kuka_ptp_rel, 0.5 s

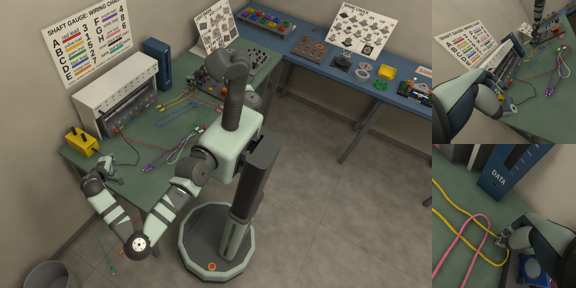R joints 100 29 -25 61 -34 0 -2, 578 -486 881, 1 10 -99, 99 -17 0, 0, tips 13 32 106, 14 42 105, 5 37 60, -8 34 53. L joints 148 101 49 117 59 -32 -98, 393 301 1100, 4 -41 -91, -67 67 -33, 14, tips 14 -21 90, 14 -58 92, 5 -37 62, -8 -34 56. Torso joints 807. Base. Camera -227 671 2106, 27 -56 -79, -84 -53 8

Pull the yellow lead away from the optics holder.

R: PTP_REL {A1 13.06, A2 -1.25, A3 -5.72, A4 7.48, A5 -2.57, A6 -5.33, A7 -0.92}
R: SET_thumb({thumb_x -1.0, thumb_y -9.6, thumb_z 4.3})
R: SET_index({index_x -1.8, index_y 9.6, index_z 4.7})
R: SET_middle({middle_x 0.8, middle_y 0.1, middle_z -4.9})
R: SET_ring({ring_x 0.0, ring_y 0.1, ring_z -2.3})
L: PTP_REL {A1 0.00, A2 -0.06, A3 -0.07, A4 0.01, A5 -0.10, A6 0.03, A7 0.05}
L: GRIP(13.3)
